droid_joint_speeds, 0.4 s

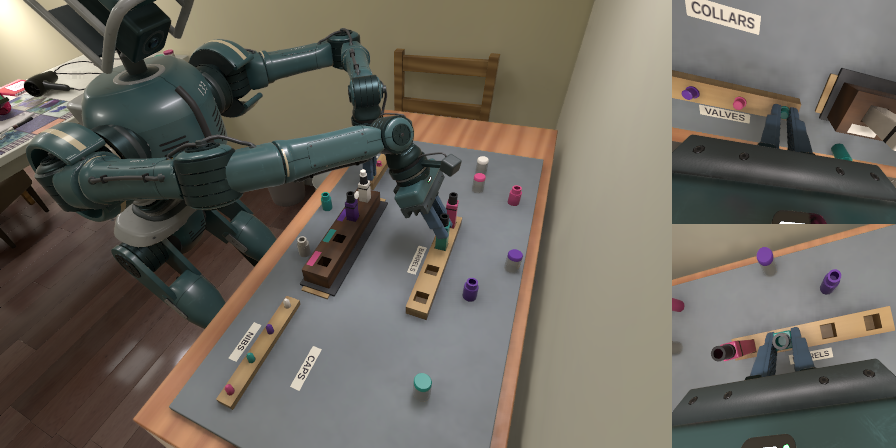R joints 100 -3 -107 53 -97 67 61, 650 35 83, 49 -1 -87, 0 -100 1, 20. L joints 89 50 -87 110 90 -92 -120, 431 203 47, 0 1 -100, 0 -100 -1, 10. Torso joints 292. Base. Camera 752 -512 604, -39 63 -67, 89 43 -11

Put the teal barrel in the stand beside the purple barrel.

[0.00, 0.00, 0.00, 0.00, 0.00, 0.00, 0.00, 0.91, 0.10, -0.01, 0.08, -0.01, 0.11, -0.12, 0.00, 1.00, 0.000, 0.000, 0.000, 0.000]
